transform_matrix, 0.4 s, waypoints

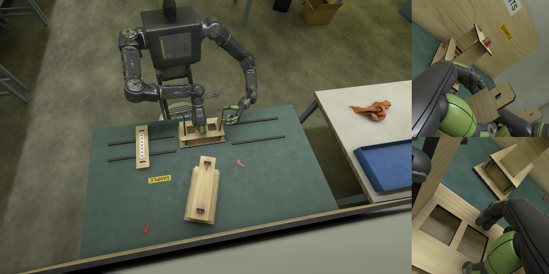R 468 46 92, 1 -1 -100, 99 -11 1, 59, tips 15 10 124, 24 84 125, 7 83 125, -10 40 66, -21 39 60. L 481 154 194, -11 -99 0, -99 11 0, 51, tips 15 -14 124, 24 -79 125, 7 -80 125, -10 -40 66, -22 -40 59. Base. Camera 987 -120 1050, -42 16 -89, 28 96 4
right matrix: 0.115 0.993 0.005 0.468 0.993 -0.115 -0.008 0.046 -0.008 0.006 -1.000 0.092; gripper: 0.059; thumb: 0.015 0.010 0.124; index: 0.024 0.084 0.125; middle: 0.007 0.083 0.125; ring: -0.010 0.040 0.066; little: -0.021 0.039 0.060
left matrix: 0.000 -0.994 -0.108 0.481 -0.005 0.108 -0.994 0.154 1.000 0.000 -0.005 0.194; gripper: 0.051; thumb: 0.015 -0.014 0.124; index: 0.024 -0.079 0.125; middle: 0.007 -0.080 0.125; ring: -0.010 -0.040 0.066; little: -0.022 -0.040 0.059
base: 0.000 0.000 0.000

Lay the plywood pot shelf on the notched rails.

right matrix: 0.115 0.993 0.012 0.466 0.993 -0.115 -0.015 0.045 -0.013 0.014 -1.000 0.085; gripper: 0.056; thumb: 0.017 0.013 0.124; index: 0.024 0.083 0.125
left matrix: -0.011 -0.996 -0.094 0.481 -0.008 0.094 -0.996 0.154 1.000 -0.010 -0.009 0.194; gripper: 0.033; thumb: 0.019 -0.055 0.112; index: 0.022 -0.059 0.121; middle: 0.006 -0.060 0.119; ring: -0.010 -0.040 0.061; little: -0.020 -0.040 0.056
